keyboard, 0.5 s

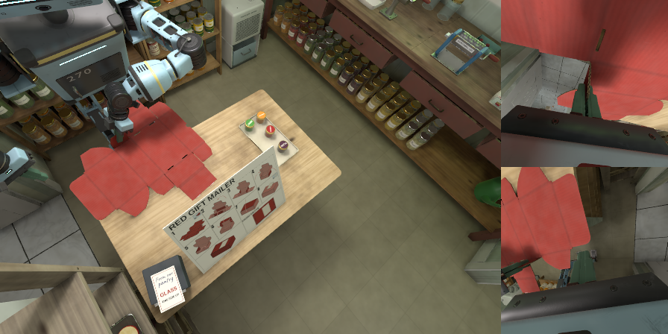R -613 809 290, 27 96 7, -71 25 -66, 0. L -442 886 492, -28 92 -29, 73 1 -69, 2. Base. Camera 950, 9 91 40, 99 -10 0

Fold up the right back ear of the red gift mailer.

L> d1 s35 q20 x2
